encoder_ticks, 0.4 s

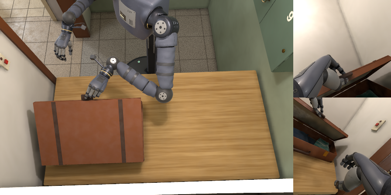R joints -8 40 -4 132 40 -49 6, 465 -201 212, 36 23 -90, 82 39 42, 50, tips 15 14 124, 21 79 125, 4 79 125, -13 80 121, -28 82 109. L joints 44 37 -70 126 -36 -94 97, 559 147 330, 82 4 -57, -51 -40 -76, 3, tips 16 -28 125, 17 -49 124, 7 -45 63, -10 -43 55, -22 -42 51. Torso joints 798. Base. Camera 619 666 1402, -24 -26 -94, -71 71 -2
1960,2503,1999,3546,2500,1485,2115,50,15,14,124,21,79,125,4,79,125,-13,80,121,-28,82,109,2549,2472,1255,3485,1637,974,3147,3,16,-28,125,17,-49,124,7,-45,63,-10,-43,55,-22,-42,51,798,0,0,2048

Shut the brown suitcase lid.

1959,2503,1999,3550,2497,1483,2117,50,15,14,124,21,79,125,4,79,125,-13,80,121,-27,82,109,2509,2454,1182,3457,1524,967,3164,0,20,-66,108,22,-25,111,7,-45,63,-10,-43,55,-21,-42,51,797,0,0,2048
